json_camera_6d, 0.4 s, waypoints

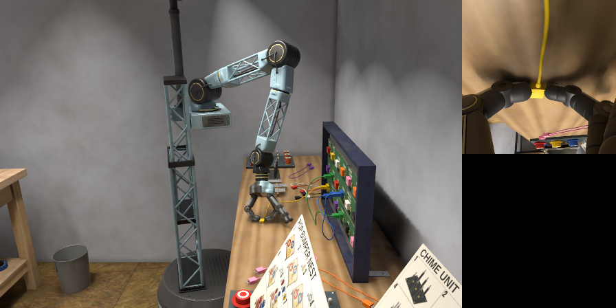R 141 294 1638, 1 99 -16, 96 -5 -26, 16, tips 0 -22 158, 30 118 163, 0 17 160, -30 108 170. Base. Camera 753, -5 -96 -28
{"arm": {"position": [0.141, 0.294, 1.638], "rotation": [0.266, 0.150, 0.952, 0.964, -0.049, -0.262], "gripper": 0.016, "thumb": [0.000, -0.022, 0.158], "index": [0.030, 0.118, 0.163], "middle": [0.000, 0.017, 0.160], "ring": [-0.030, 0.108, 0.170]}, "base": [0.000, 0.000, 0.000]}

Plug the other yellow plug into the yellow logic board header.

{"arm": {"position": [0.140, 0.289, 1.638], "rotation": [0.262, 0.152, 0.953, 0.965, -0.036, -0.259], "gripper": 0.000, "thumb": [0.000, -0.012, 0.153], "index": [0.030, 0.110, 0.169], "middle": [0.000, 0.001, 0.152], "ring": [-0.030, 0.105, 0.172]}, "base": [0.000, 0.000, 0.000]}
